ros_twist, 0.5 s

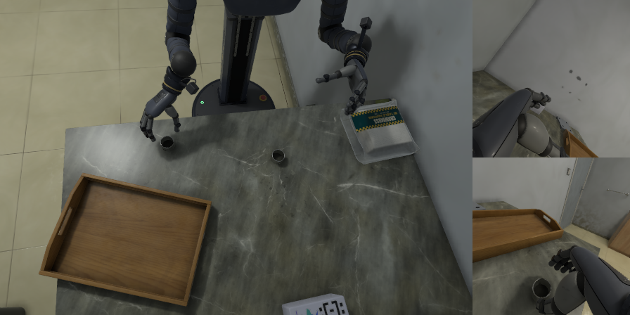R 467 -356 73, 45 6 -89, 32 -94 10, 64, tips 15 7 124, 21 86 126, 4 86 125, -12 87 122, -28 89 109. L 486 127 264, 42 -90 -9, -89 -39 -23, 96, tips 15 12 123, 21 -106 124, 4 -106 125, -13 -107 122, -28 -104 102. Camera 887 -264 899, -35 14 -93, 14 99 9

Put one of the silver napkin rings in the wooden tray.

right_twist: {linear: {x: 0.024, y: 0.003, z: -0.087}, angular: {x: 0.00, y: 0.00, z: 0.00}}
right_gripper: {position: 0.053}
right_thumb: {thumb_x: 0.001, thumb_y: 0.015, thumb_z: -0.001}
right_index: {index_x: 0.000, index_y: -0.010, index_z: 0.000}
right_middle: {middle_x: 0.000, middle_y: -0.010, middle_z: 0.000}
right_ring: {ring_x: 0.000, ring_y: -0.013, ring_z: 0.000}
right_little: {little_x: 0.000, little_y: -0.013, little_z: 0.000}
left_twist: {linear: {x: 0.000, y: 0.000, z: 0.000}, angular: {x: 0.00, y: 0.00, z: 0.00}}
left_gripper: {position: 0.096}
left_thumb: {thumb_x: 0.000, thumb_y: 0.000, thumb_z: 0.000}
left_index: {index_x: 0.000, index_y: 0.000, index_z: 0.000}
left_middle: {middle_x: 0.000, middle_y: 0.000, middle_z: 0.000}
left_ring: {ring_x: 0.000, ring_y: 0.000, ring_z: 0.000}
left_little: {little_x: 0.000, little_y: 0.000, little_z: 0.000}
